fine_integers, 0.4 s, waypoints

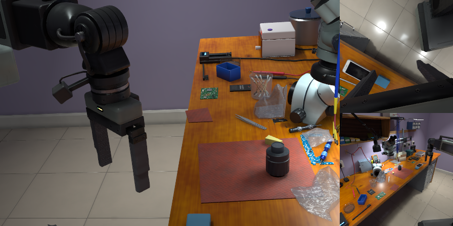R 141 -583 898, 0 0 -100, 0 100 0, 110. Camera -205 -1208 1327, 54 73 -42, 78 -62 -9
14088,-58341,89786,2,-31406,13,11000

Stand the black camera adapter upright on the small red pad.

14094,-58396,86150,-1,-31402,13,11000
